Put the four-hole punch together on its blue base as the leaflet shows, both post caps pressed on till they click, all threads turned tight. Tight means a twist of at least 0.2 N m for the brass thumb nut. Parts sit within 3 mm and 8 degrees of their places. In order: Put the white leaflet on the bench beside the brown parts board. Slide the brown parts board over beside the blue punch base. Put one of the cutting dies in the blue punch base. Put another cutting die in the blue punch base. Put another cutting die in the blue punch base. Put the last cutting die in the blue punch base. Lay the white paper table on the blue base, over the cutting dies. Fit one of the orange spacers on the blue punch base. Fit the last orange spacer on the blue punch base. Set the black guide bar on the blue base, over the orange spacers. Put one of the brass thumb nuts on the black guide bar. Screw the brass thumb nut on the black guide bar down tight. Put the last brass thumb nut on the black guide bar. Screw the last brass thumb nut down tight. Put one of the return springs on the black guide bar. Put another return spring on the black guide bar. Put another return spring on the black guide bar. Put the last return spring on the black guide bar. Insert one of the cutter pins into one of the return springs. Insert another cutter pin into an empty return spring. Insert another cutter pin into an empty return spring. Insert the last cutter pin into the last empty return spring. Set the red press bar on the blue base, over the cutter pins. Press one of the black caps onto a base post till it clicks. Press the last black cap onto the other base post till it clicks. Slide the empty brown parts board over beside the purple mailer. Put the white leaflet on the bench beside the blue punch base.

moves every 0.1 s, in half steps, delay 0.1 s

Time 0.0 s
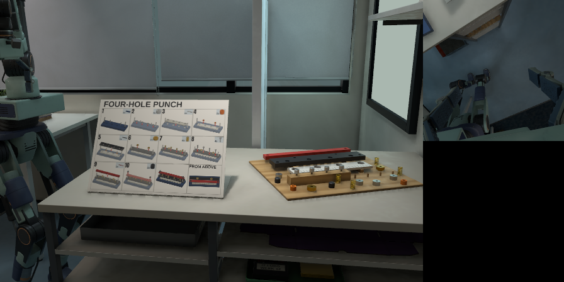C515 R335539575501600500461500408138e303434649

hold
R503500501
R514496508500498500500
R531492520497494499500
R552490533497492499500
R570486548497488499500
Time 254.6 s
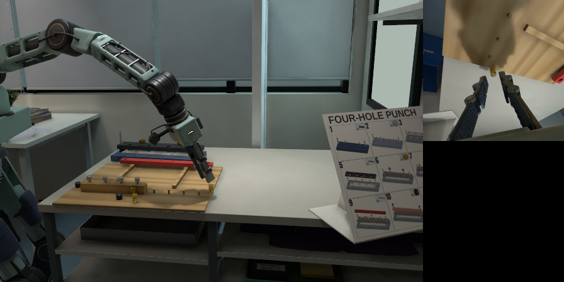C515 R496591519538590521453499588029e398496543

hold
hold
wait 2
R503506501
R506514504
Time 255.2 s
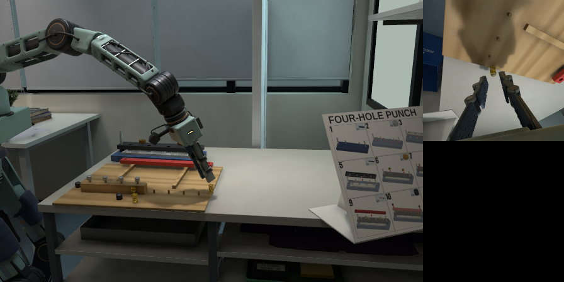C515 R496591519538590521453499588029e398496544

R509522507
R514526508
R511526506
R508522505
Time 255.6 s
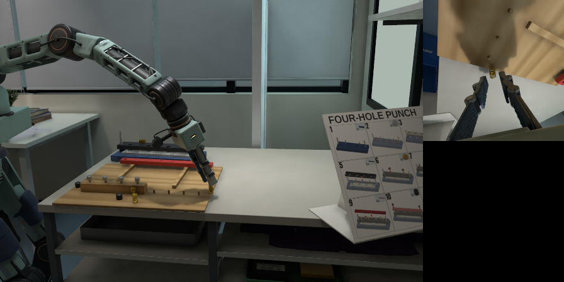C515 R498595520538590521453499588029e399500544

R506514504
R505508502
hold
hold
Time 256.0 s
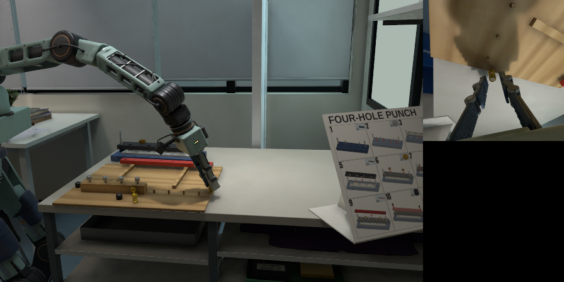C515 R499598521538590521453499589029e399504544

R500500500500498500472
R500500500
R500500500500500500500
hold
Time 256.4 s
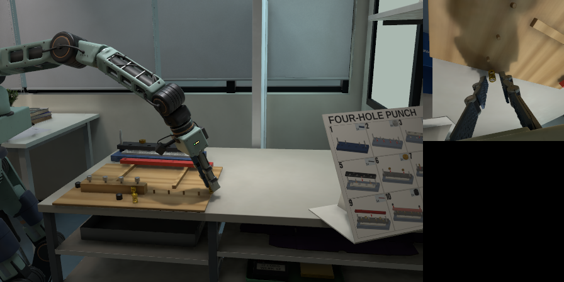C515 R499599521538590521453499588029e400505543

hold
hold
hold
hold
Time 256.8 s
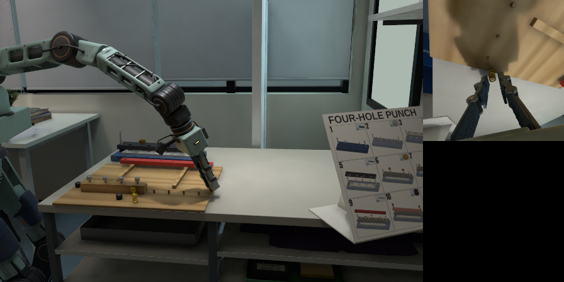C515 R499599521538590521453499588017e400504544

hold
hold
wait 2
R500488500
R499474503500498500500
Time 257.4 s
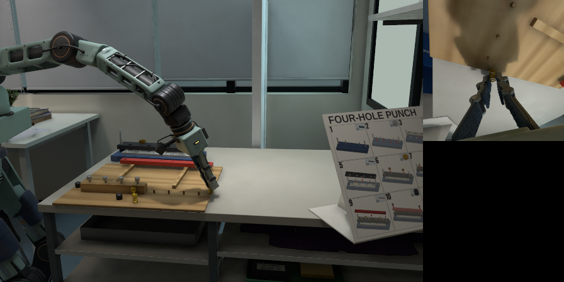C515 R499599521538590521453499588014e400504544

R491464521500490500500
R480466542500482500500
R469466570500470500500
R459470589499460503500
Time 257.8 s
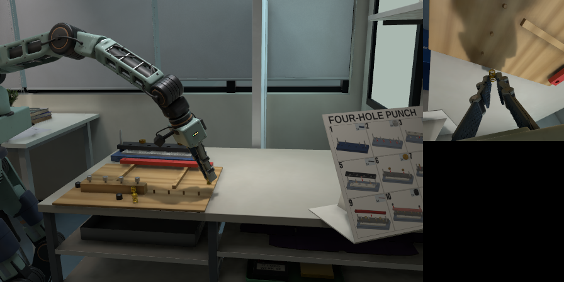C515 R497592526537590524447500585014e398497545

R455474599499456503500
R454478597501454502500
R455482599501454504500
R456484601501454504500
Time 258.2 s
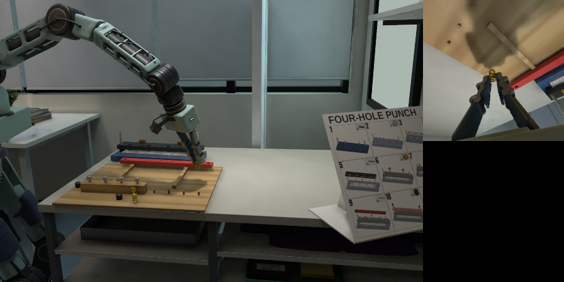C515 R489587543530590532426501568014e396483552

R456488603501454502500
R456488601500454500500
R456490601501454502500
R456492603501454502500
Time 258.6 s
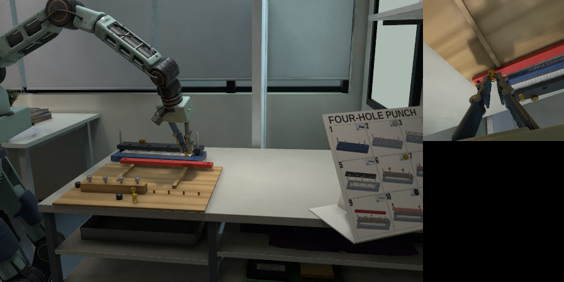C515 R478583568516590540406501535014e394477559

R456494603501454502500
R456496603501454502500
R456500601501456502500
R459502598501458502500
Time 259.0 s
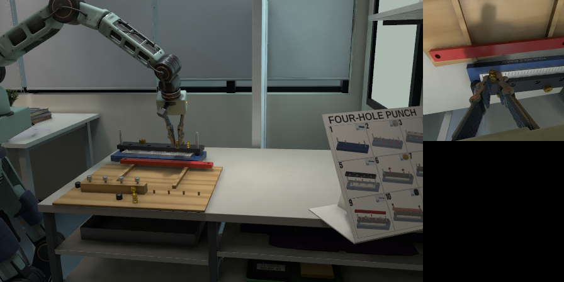C515 R469582587502590543400500505014e393474567

R466504584502464499500
R472508567502470499500
R482512541500480500500
R490514523500490500500
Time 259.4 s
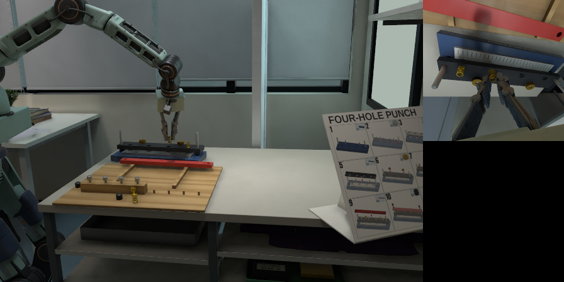C515 R460583608489590542404501473014e393474575

R495510510
hold
hold
hold
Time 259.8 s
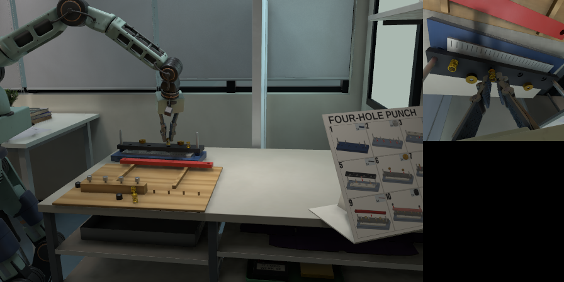C515 R459585612487590541405501469014e394475576

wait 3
R502502499
R502504499
R502506499
R500504500
R500508500
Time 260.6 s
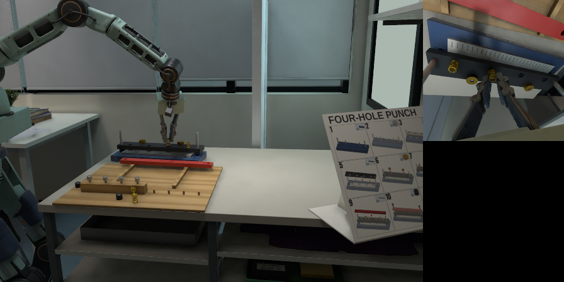C515 R459585611487590541405500469014e394476576

R500510500
R500508500
hold
hold
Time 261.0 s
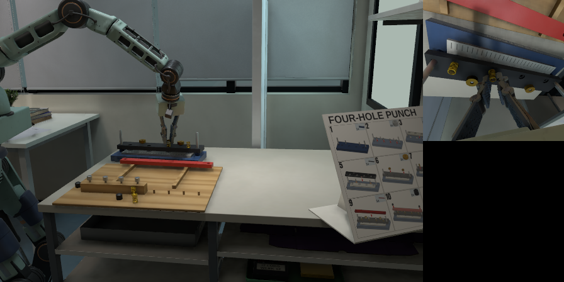C515 R459587611487590541405501469014e395477576

hold
hold
R500502500500500500514
hold
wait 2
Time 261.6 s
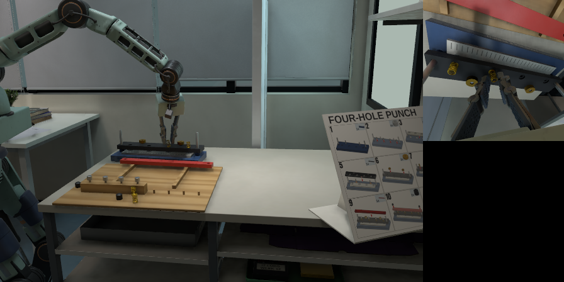C515 R459587611487590541405501469026e395477576

hold
hold
R500500500500508500500
R500500500501516502500
R500500500500524500500
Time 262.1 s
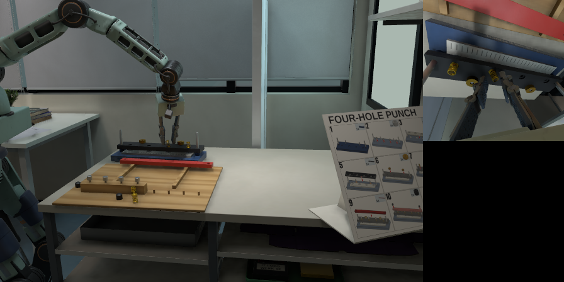C515 R459587611488590541404501471028e394476576

R497500499500532500500
R498498501500538500500
R500498500500540500500
R498500501500540500500
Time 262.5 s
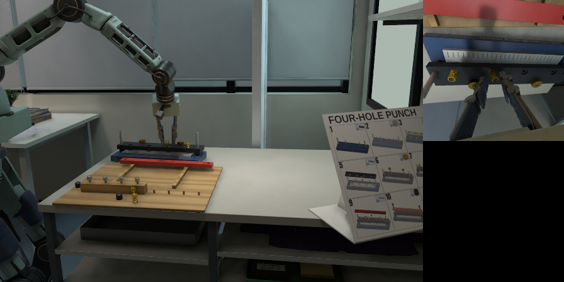C515 R459587611497590543400500494028e391471576

R498500501498536501500
R500500500498528501500
R500500500500520500500
R500500500500510500500
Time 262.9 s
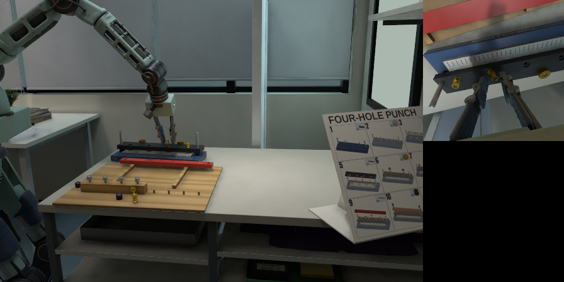C515 R458587612507590542402499518028e388466578

R500500500
R500500500500500500500
R500500500
hold
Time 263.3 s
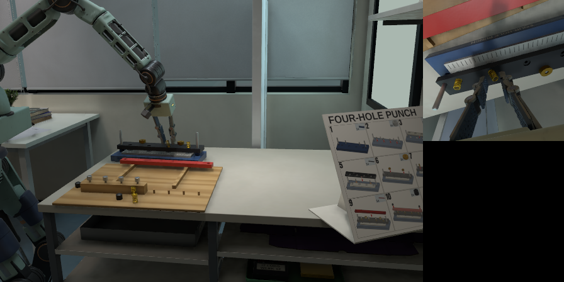C515 R458587612510590542403499525028e387465578

hold
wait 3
R501502502
hold
hold
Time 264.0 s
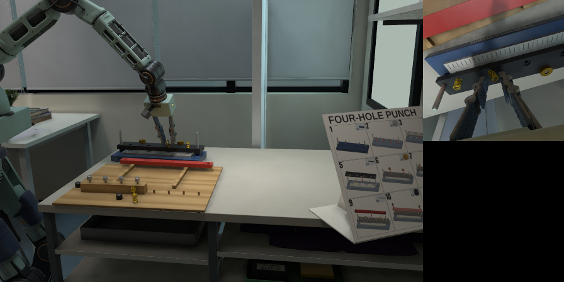C515 R459588612510590542403499525028e387465578

hold
R500500500500500500472
hold
hold
hold
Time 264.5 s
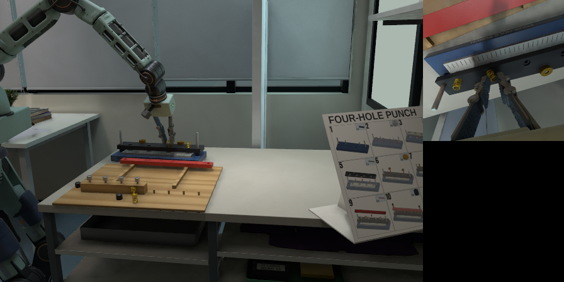C515 R459588612510590542403499525020e387465578

hold
hold
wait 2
R500500500494500502500
R500500500491500504500
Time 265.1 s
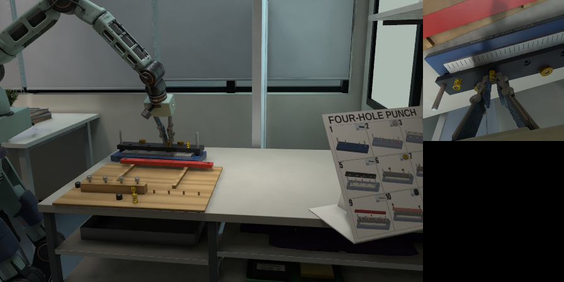C515 R459588612510590542403499525013e387465578

R499500503488500502500
R500500500488500502500
R502502499492500501500
R501504502
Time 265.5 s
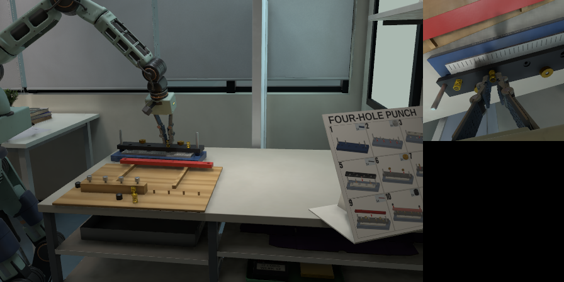C515 R458588612508594534403499525013e386465583

R500504500
R500502500
hold
hold
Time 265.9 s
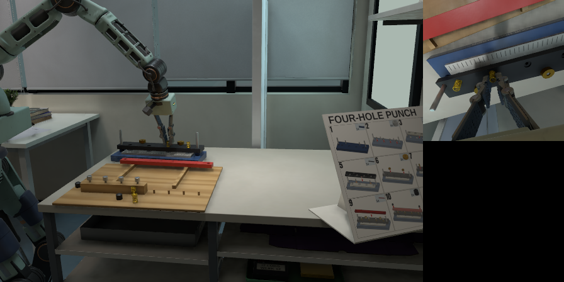C515 R459588612508594534403499525013e387466584

hold
R500500500500500500515
hold
hold
hold
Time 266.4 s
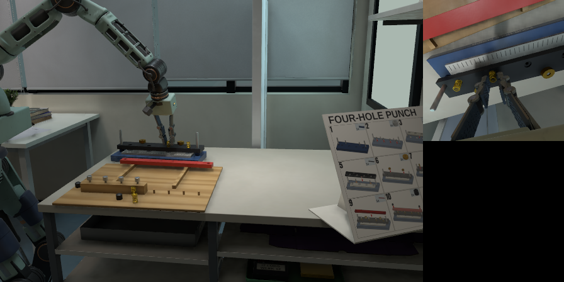C515 R459588612508594534403499525025e387466584

hold
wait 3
R498486494
R496474484
R491470461496500501500
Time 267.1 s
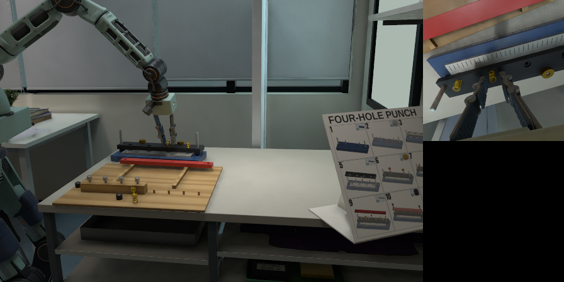C515 R458587612508594534403499525029e386465584

R488474436494498502500
R484482410493498503500
R481490391489498504500
R479496386489496504500
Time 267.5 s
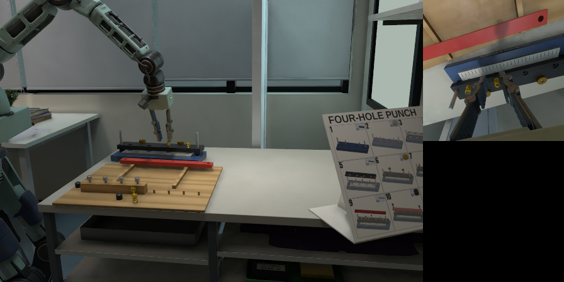C515 R457582601507595531403500524029e383460580

R478500384486496503500
R479502381486496503500
R481504385488496502500
R481510385488498502500
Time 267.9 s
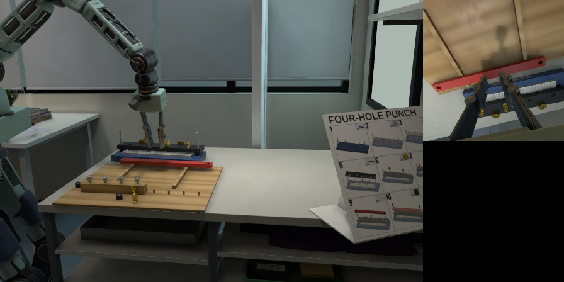C515 R452582573504598521402500521029e382459573

R479512386486498503500
R479512386486496503500
R480514388488496502500
R479518386488498502500
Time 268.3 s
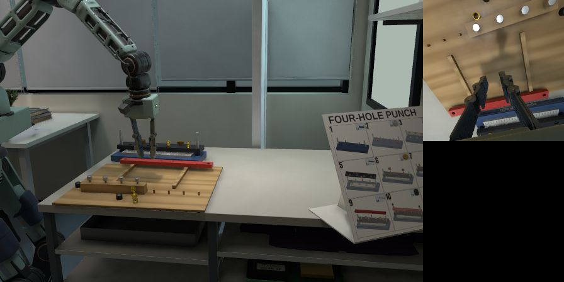C515 R448584548502599512402500519029e383460566

R479520392488498502500
R483522408490498502500
R486524426490498502500
R492520452
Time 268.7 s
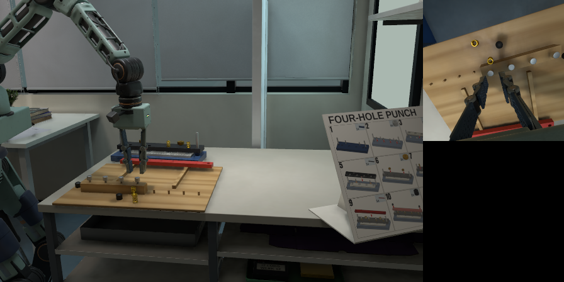C515 R444588527501600505402500518029e385464558

R495516476496498500500
R498510490
hold
hold
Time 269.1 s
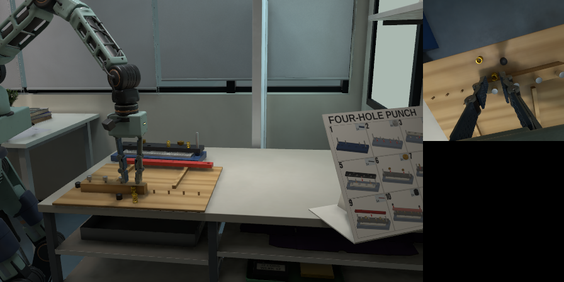C515 R443592518500600502401500516029e387467555

hold
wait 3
R500506500
R499514498503502501500
R497524499
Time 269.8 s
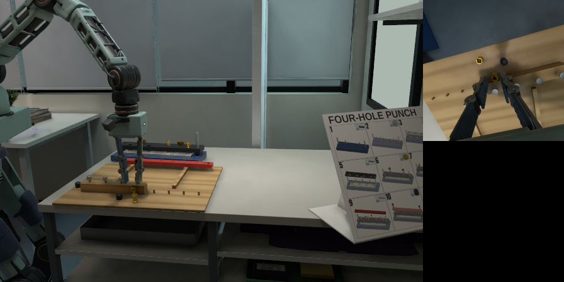C515 R443592518501600501401500516029e387467555

R497528499
R500526500
R500522500
R500514500
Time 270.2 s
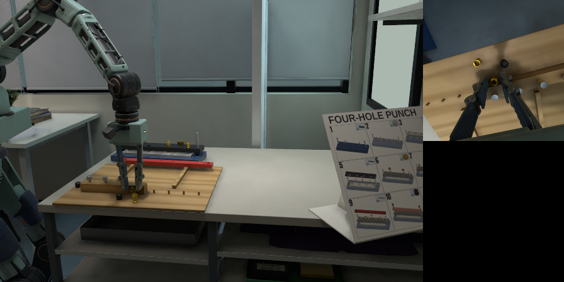C515 R443598518500600502401499517029e389470554

R500508500
hold
hold
R500500500500500500472
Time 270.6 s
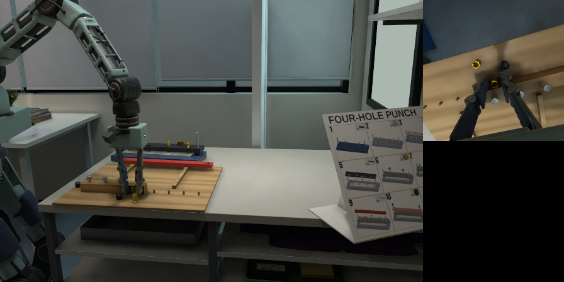C515 R443600518500600502401500517029e389471553

hold
hold
hold
hold
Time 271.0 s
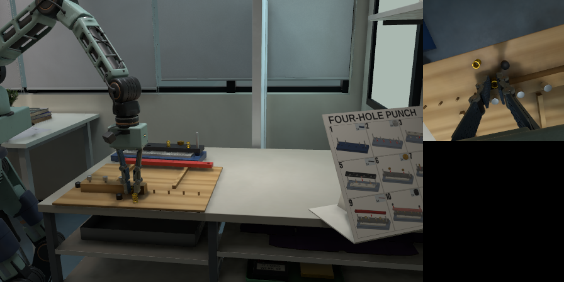C515 R443600518500600502401500517014e389471553

hold
hold
hold
R500484500
R500466500
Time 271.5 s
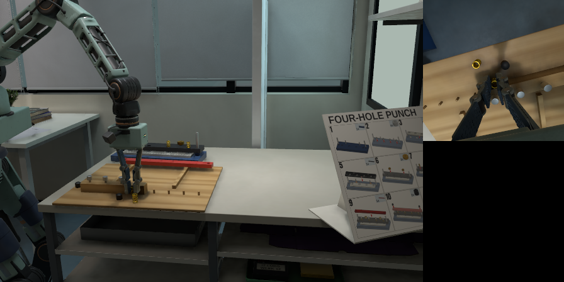C515 R443600518500600502401500517013e389471553

R500442500
R501430502
R498434507
R499450520
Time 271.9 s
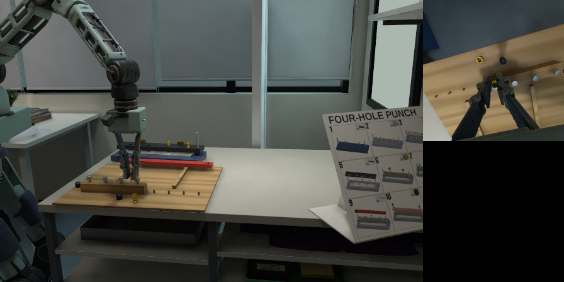C515 R443587518500600502401500517013e385465555

R500464554500496500500
R500474584500494500500
R499484603498494501500
R499490612499494503500
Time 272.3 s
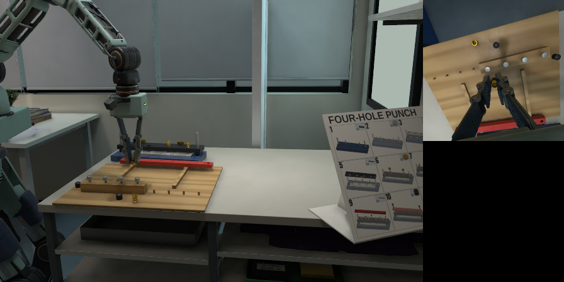C515 R442580531501600502401501514013e381458562

R498494617500494500500
R498496617500494500500
R498498615501494502500
R498502617503494501500
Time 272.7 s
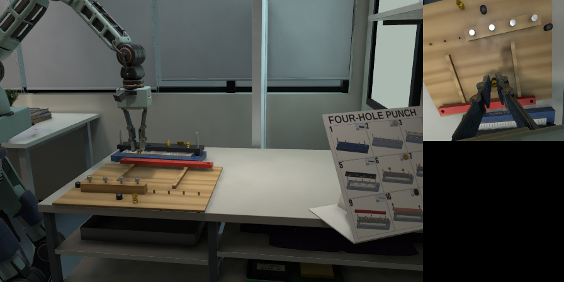C515 R441578557500600501400500510013e377454575

R498504615502494499500
R498504617500494500500
R498508617500494500500
R499510614502494499500
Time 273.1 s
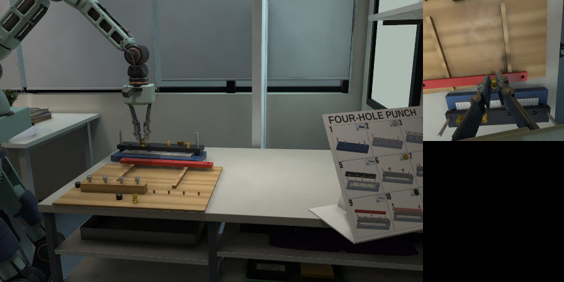C515 R440579582500600501400500505013e374453587

R499512612502494499500
R497514608500494500500
R498518593
R499518574502496499500
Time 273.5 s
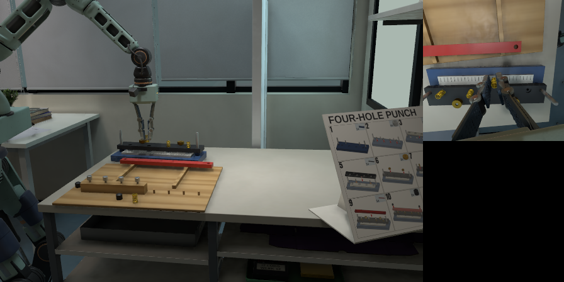C515 R439582606500600501400500501013e373455598

R498518546
R501516525
R502508510
hold
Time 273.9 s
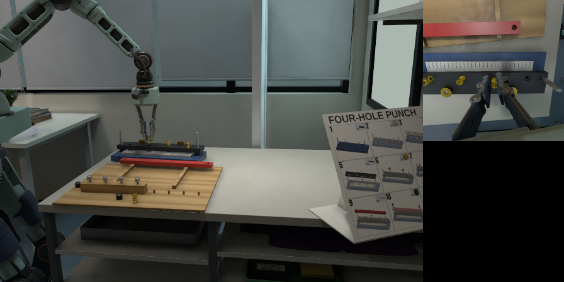C515 R439586615500600502400500500013e374459604

hold
hold
R500502500
hold
R500500500
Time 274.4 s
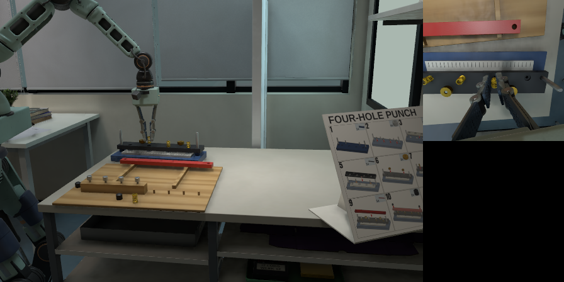C515 R439586615500600502400500499013e374459604

hold
hold
R497504499
R497508499
R498508501
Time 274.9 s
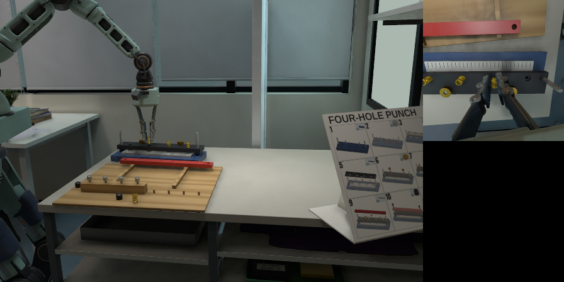C515 R439586615500600502400500499013e374459604

R498506501
R500508500
R500510500
R500508500
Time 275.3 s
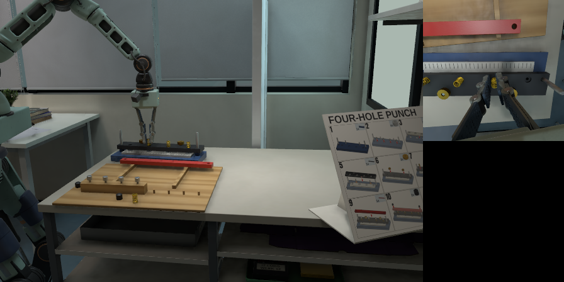C515 R439588615500600502400500499013e375459604

hold
hold
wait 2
R500500500500500500515
hold
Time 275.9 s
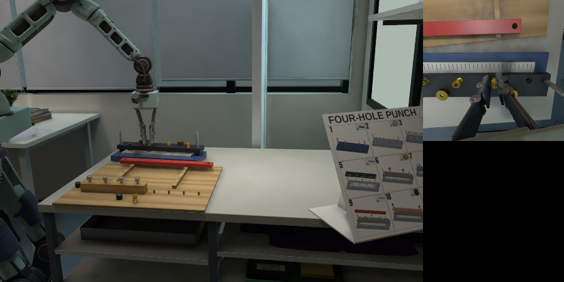C515 R439589615500600502400500499013e375460604

hold
hold
hold
hold
R500486500
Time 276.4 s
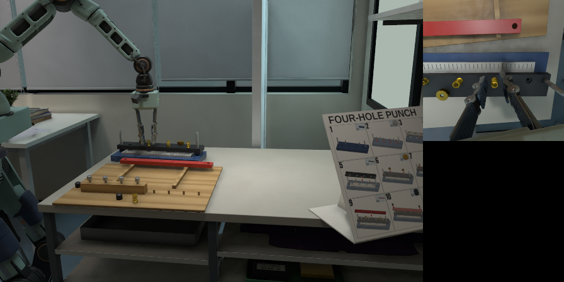C515 R439589615500600502400500499029e375460604

R502472495
R502468471500498500500
R503474441498494501500
R504482411498492501500
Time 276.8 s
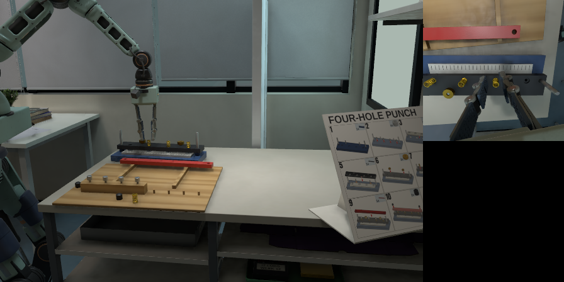C515 R439584612500600502400500499029e373457602

R505488391500490500500
R507494381500488500500
R507496379500488500500
R507500379500490500500
